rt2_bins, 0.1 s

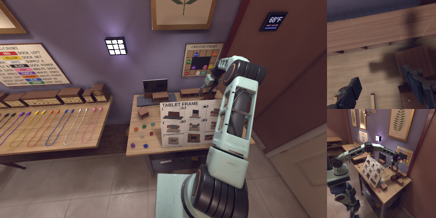R 718 -189 119, 23 6 -97, 23 -97 0, 77. Base. Camera -1 137 706, 67 2 -74, 3 -100 0

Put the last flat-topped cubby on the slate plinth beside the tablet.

0 130 113 125 128 128 129 107 128 128 128
